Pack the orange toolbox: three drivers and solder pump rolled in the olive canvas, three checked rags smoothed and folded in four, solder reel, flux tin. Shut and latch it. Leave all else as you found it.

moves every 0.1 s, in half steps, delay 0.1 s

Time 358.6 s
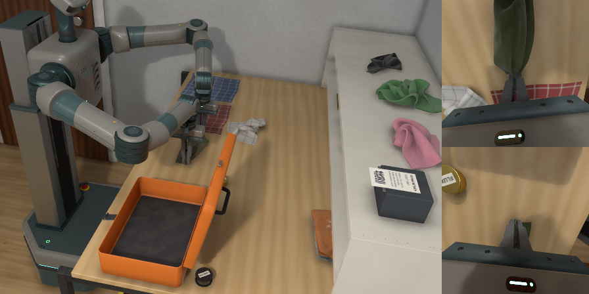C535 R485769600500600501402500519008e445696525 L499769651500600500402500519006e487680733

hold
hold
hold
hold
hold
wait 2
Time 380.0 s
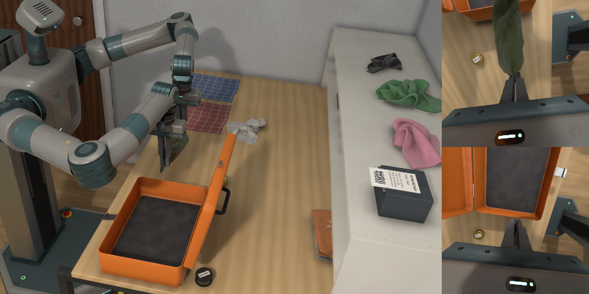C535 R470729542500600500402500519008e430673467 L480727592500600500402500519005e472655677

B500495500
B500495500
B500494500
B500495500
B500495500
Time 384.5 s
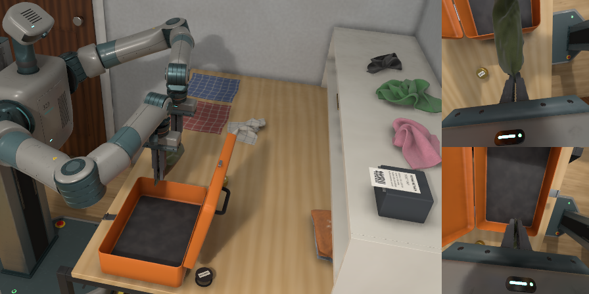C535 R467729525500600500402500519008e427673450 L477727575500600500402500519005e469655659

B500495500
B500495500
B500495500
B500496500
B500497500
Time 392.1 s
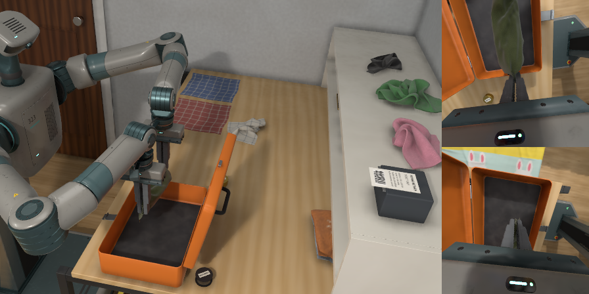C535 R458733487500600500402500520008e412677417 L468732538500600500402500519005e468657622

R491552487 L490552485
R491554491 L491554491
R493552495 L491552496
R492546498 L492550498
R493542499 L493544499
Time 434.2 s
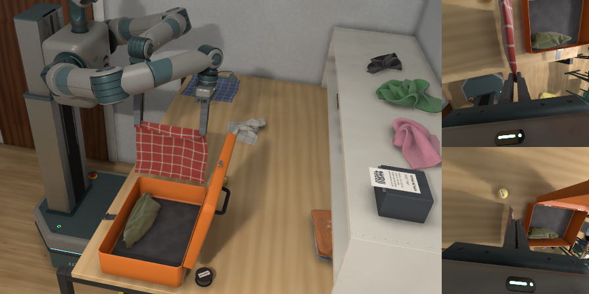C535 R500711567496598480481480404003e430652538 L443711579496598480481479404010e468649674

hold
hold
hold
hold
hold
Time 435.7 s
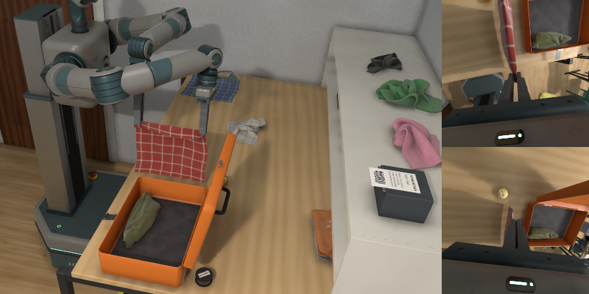C535 R500711568496598480481480404003e430652538 L443711579496598480481479404010e468649674

hold
R499500503 L500500504
R501502506 L501502506
R503508510501500502500 L504508512502500499500
R506514515503500501500 L504514516504500500500
R505520518504502500500 L506520520
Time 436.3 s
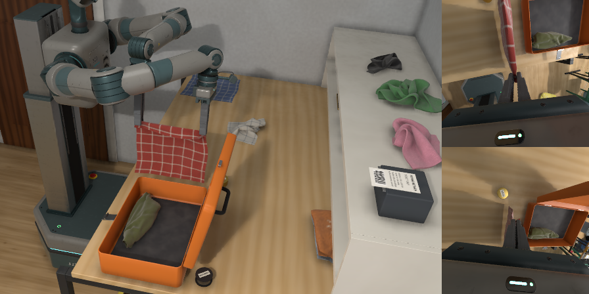C535 R501712568496598480481480404003e431653538 L443712579496598480481480404010e469650675

R507524521 L507524521504500500500
R507526526504500498500 L507526526504500500500
R507528530504500498500 L507528530506500499500
R505528534506500499500 L506530536506500499500
R504530537506500499500 L505532538
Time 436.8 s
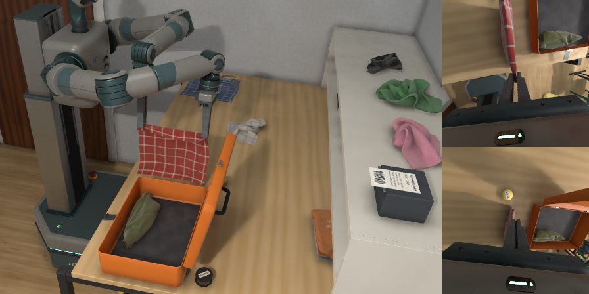C535 R503718573497599483481483403003e433656539 L445718584497599484481483403010e472652677

R504532537506500499500 L505532538505500497500
R506532537 L505532538506500499500
R506532537504500500500 L505532538506500499500
R505532538506500499500 L506532537506500499500e514510517
R505532538 L506532537e514508517
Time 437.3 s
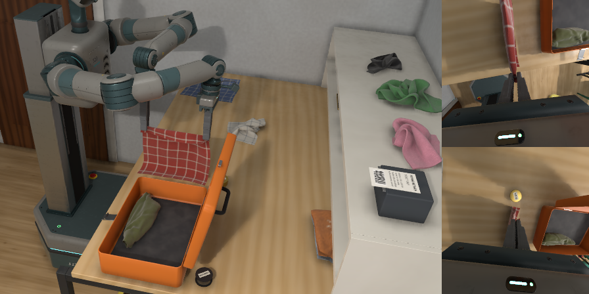C535 R504726582497599488480487403003e437660541 L447726593498599488481488403010e475655681

R504532537505500497500 L506530537506500499500
R504530537505500497500 L505530538
R506528537 L505530538504500500500
R506528537504500500500 L504530537504500500500
R506528537504500500500e517512514 L504528537506500499500
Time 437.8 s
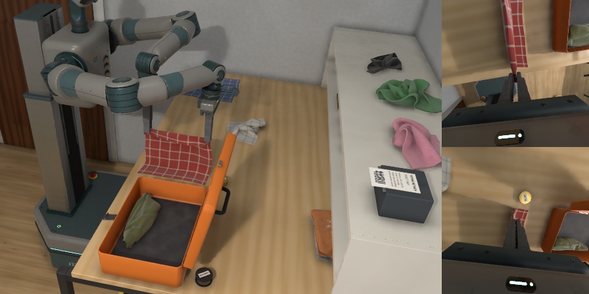C535 R506733588498600491480491402003e440663543 L448733600498600491481491402010e478656686

R506526536506500499500 L506526536
R503524535 L506524536504500498500
R504524537504500498500 L506524536504500500500
R504526537504500498500 L504526537504500500500
R506526536504500498500 L506526536506500499500
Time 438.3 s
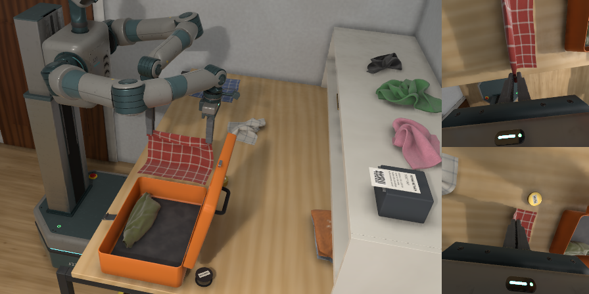C535 R507740597499600495480494402003e443666545 L450740608499600495481495402010e481659689

R506526536506500499500 L506526536
R506524536 L506526536505500497500
R506526536506500499500 L504526537
R505522534 L505524534504500500500
R503522530504500498500 L504520532504500500500
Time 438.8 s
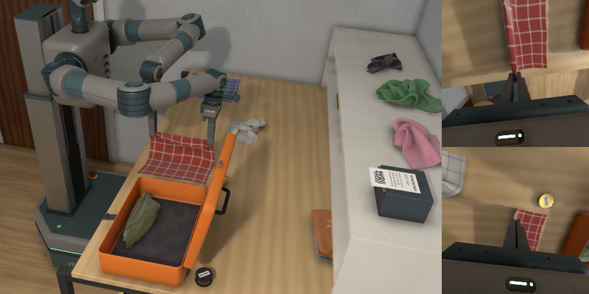C535 R509746604499600498480498402003e447670548 L451746615500600498481498402010e483661693

R502516524 L502516524
R501510515502500499500 L500510516
R500502509 L500504509
hold
hold
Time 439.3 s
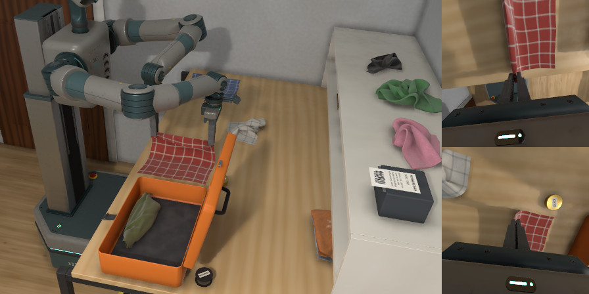C535 R509748607500600500480500402003e448671549 L452748618500600500481500402010e484662695

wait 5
R497500499498500501500 L497500499498500501500
R497502495496500500500 L496502493496500500500e501500502
R495506487491500500500 L494506485489500501500
R492510477485500501500 L492510477485500501500
R488514470481498503500 L489514472481500503500
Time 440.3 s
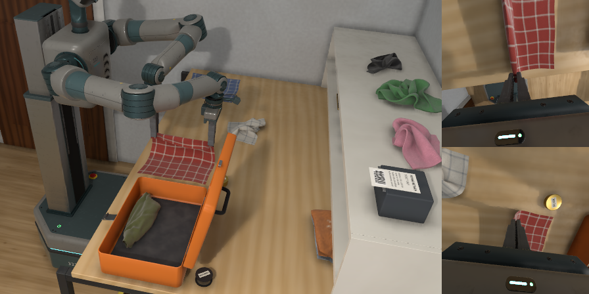C535 R509749605499600495480495402003e448671550 L451749616499600495481495402010e485663695

R489516467480498504500 L489516467478500505500
R491516466480500504500 L490516465478500505500
R490516465477500503500 L490516465478502505500
R491516466477500503500e512492518 L489518467478502505500
R490518469477500503500e517498523 L490518469477500503500
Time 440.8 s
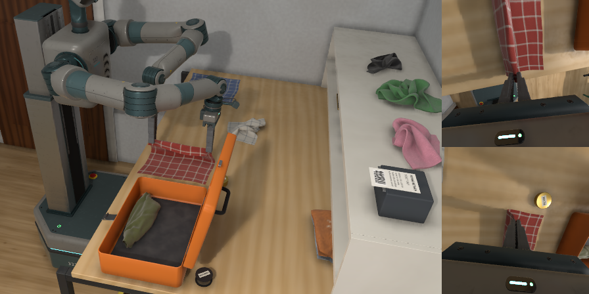C535 R507754597496598480481479404003e450670552 L449753608496598480481479404010e487670697

R494516472480500504500e516500521 L491518471477500503500
R492518472480500504500 L492518472477500503500
R494518472480500504500 L492518472478500505500
R492518472478500505500 L492518472480500504500
R493516474480500504500 L492516472480500504500
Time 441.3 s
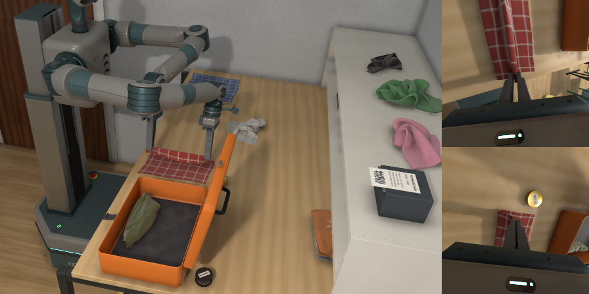C535 R506757591493594466482466408003e453670556 L448757602493594465482465408010e489678700

R493514474481500503500 L493516474481500503500
R493514479485500501500 L493514479486500503500
R494512480489500501500 L494512480489500501500
R495512482 L496510484
R494510485 L494510485
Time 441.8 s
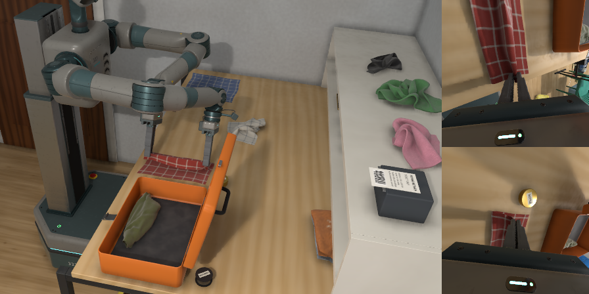C535 R505761586491589456483455412003e454672558 L447761597491589455482454413010e490685701

R495510487497500499500 L495510487e497506490
R495510487 L495512487
R496510488500500500500 L496510488
R497508490504500500500 L497508490502500499500
R497510495511500499500 L497510495511500499500
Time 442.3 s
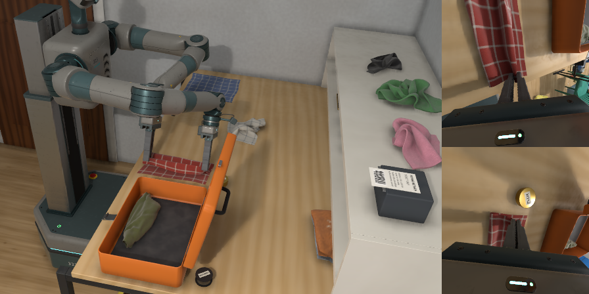C535 R504764582491589456483455412003e453674556 L446764593491589455482454413010e489686698

R496510497519500497500e477506465 L497512499520500496500
R498512501528500494500e468510454 L498512501530500493500
R497510504535500493500 L499510503536500492500
R498510505539500493500 L498510505538500491500
R501508506541500492500 L499508507539500493500
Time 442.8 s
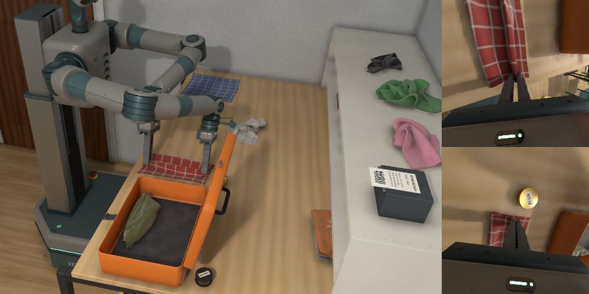C535 R504767582495597475482474405003e446676546 L446767593495597475481474405010e483681685

R501506506538500491500 L499506507536500492500
R500504504535500493500 L498504505535500493500
R500500504526500493500 L498502505526500493500
R500500504520500494500 L498500505518500495500
R499500503510500497500 L500498504510500497500
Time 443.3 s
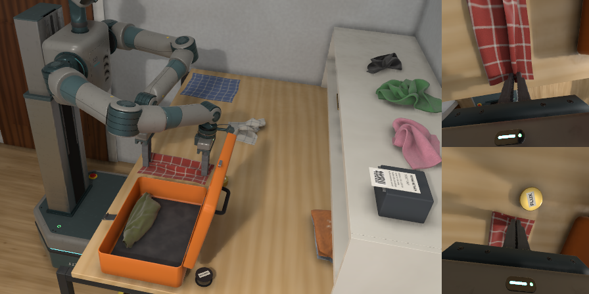C535 R504768582500600498481498402003e437681536 L446768594500600498480498402010e475678672

hold
hold
hold
hold
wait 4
R496498502500500500538 L498498501500500500530
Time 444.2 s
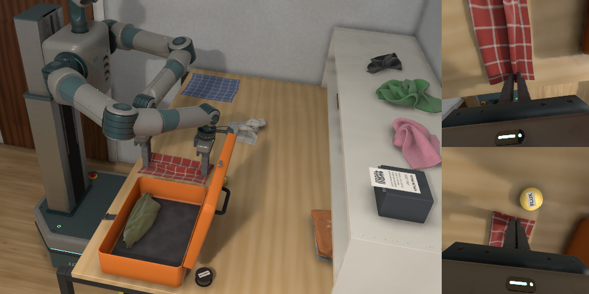C535 R504768582500600500481500402003e436681535 L446768594500600500480500402010e474678671

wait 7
R498496501
hold
hold
hold
R499496503
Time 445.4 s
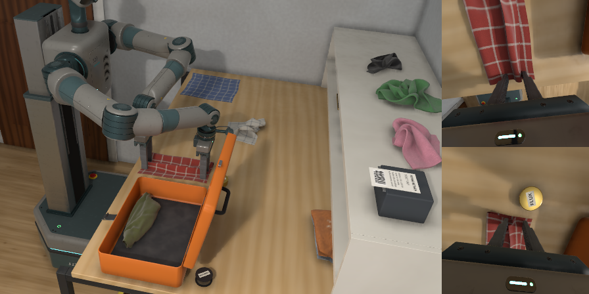C535 R504768582500600500481500402041e436681535 L446768594500600500480500402040e474678671

hold
R499492503 L499494503
R497490504 L497490504498498501500
R497484504 L498486505
R497482504 L498482505
R500478504 L500478504
R498474505 L500474504
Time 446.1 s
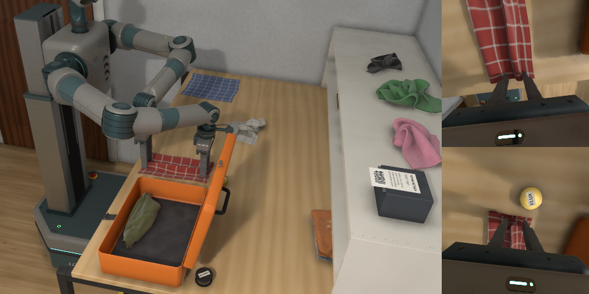C535 R504765583500600500481500402041e436680535 L446765594499600499481499402040e475677672

R498470505 L500470504
R498466505 L499466507
R500464504 L498464505
R501464506 L498466505
R499470507 L498472505e498482501
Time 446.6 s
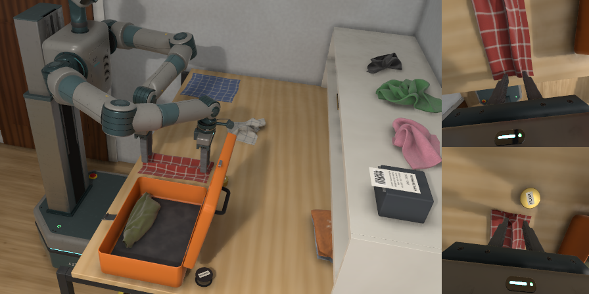C535 R504759583500600500481500402041e435677535 L447759595500600499481499402040e475673673

R498478505 L498478505
R499486503
L499492503
L499496503
hold
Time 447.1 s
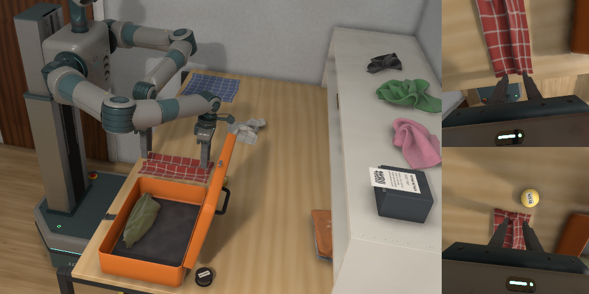C535 R504756584500600500481500402041e435675535 L447756595500600499481499402040e475671674

hold
R497496504500504500540 L501496511500502500506
R496496505500508500540 L506492524500506500500
R497494506500514500540 L516486546499512498500
R495494507500520500540e502492504 L525480568499516498500
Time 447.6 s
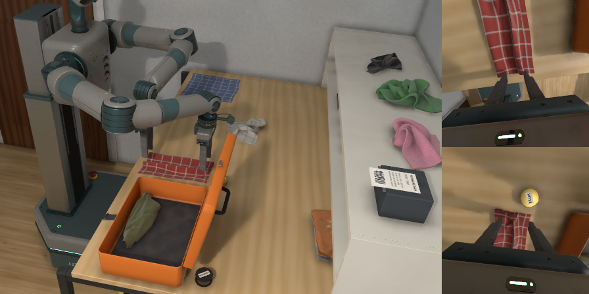C535 R504756584500600500477500403082e435675535 L448755598500600499478499402046e477670677

R496492509500526500540 L532474585502522499500
R495490512500530500516 L536470596502524499500
R495490512500532500500 L538468600502526499500e539478593
R494492510500532500500 L536470601502526499500e536480596
R492492511500532500500 L538470600503526501500e531478599
